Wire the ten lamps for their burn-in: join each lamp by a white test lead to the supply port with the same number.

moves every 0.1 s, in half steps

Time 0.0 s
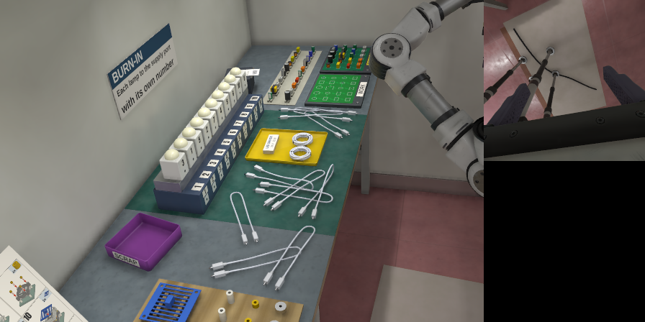C534 R650658578500600500549500587110e574633542

hold
B502498501
B506493503
B512486507
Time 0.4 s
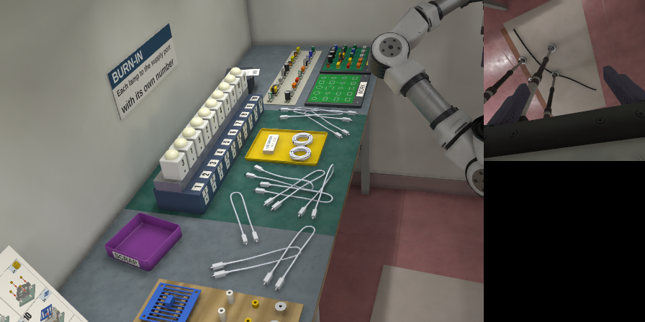C534 R649658579500600500549499587110e574633543

B519480510
B525473513
B530468516
B533464518
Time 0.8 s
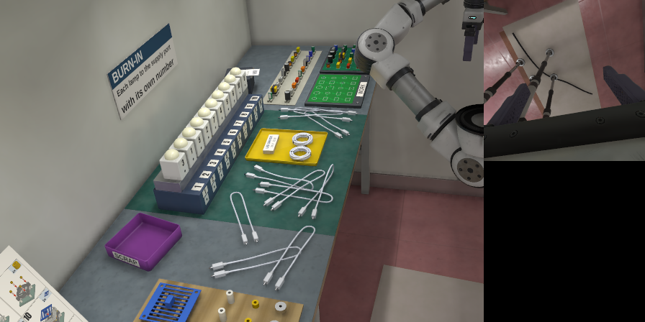C534 R640658594500600500545500589110e567633553

B536461519
B538459520
B539458521
B539458521
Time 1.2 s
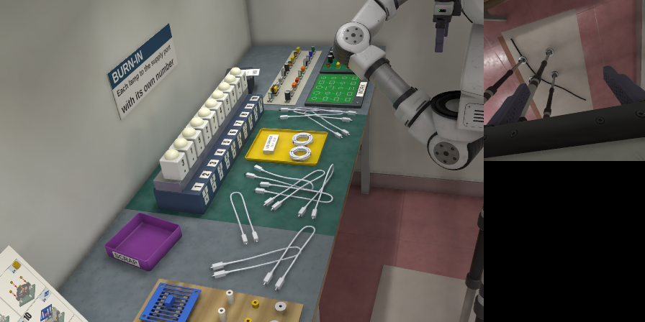C534 R626658614501600500540500592110e556633569

B538460520
B535463519
B531467517
B526471514
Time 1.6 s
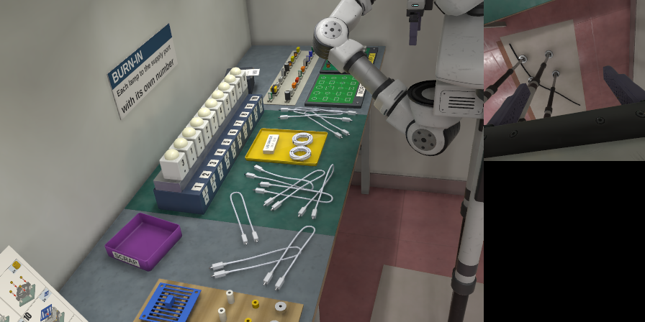C534 R613658632501600500535500594110e545633583

B521477511
B515483508
B509490505
hold
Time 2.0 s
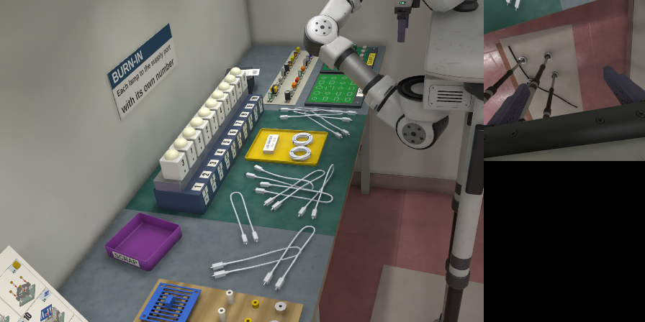C534 R607658639501600500533500594110e539633590

hold
hold
hold
hold
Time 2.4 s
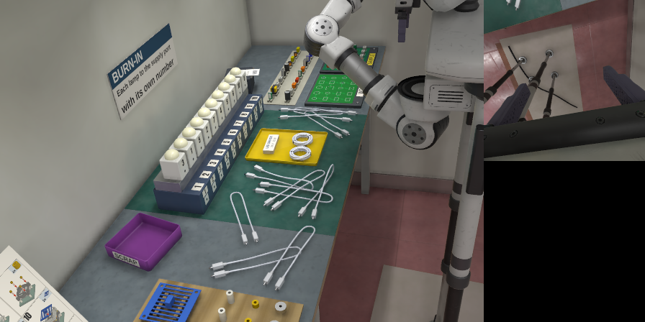C534 R608658638500600500533500594110e539633590

R478508504501500502460
R451516509499500503460
R425526515499500503460
R411532519502500504500
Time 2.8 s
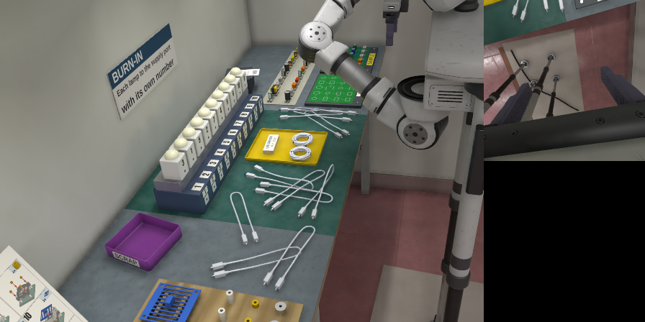C534 R597662641499600500533500594096e534636587

R404534518503500505460
R404534518501500506460
R404534518501500506460
R404534518503500505460
